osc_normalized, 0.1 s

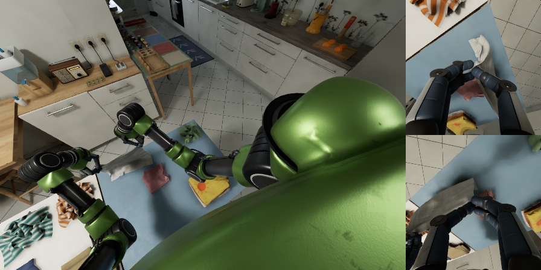R 555 48 1029, -1 -1 -100, -50 -87 1, 0, tips 0 -5 142, 12 5 144, -12 8 145. L 559 257 1005, -1 0 -100, 82 -57 0, 0, tips 0 5 143, 12 -8 146, -12 -4 144. Base. Camera 91 -38 1649, 43 -31 -85, -58 -82 0

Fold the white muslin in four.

[0.039, -0.005, -0.034, 0.000, 0.000, 0.000, 1.00, 0.000, 0.000, 0.000, 0.000, 0.000, 0.000, 0.000, 0.000, 0.000, 0.041, -0.002, -0.032, 0.000, 0.000, 0.000, 1.00, 0.000, 0.000, 0.000, 0.000, 0.000, 0.000, 0.000, 0.000, 0.000, 0.000, 0.000, 0.000]
